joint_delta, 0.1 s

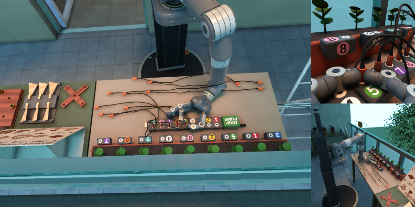R joints -12 74 9 104 98 -111 120, 656 -47 45, 67 -74 -9, -74 -67 0, 3, tips 0 -15 159, 30 95 176, 0 11 161, -30 102 174. Torso joints 741. Base. Camera 961 -171 1009, -42 0 -91, 13 99 -7

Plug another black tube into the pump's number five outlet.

R497517500488500506499497t500519488i500500500m500471479r500500500 T499 B500500500
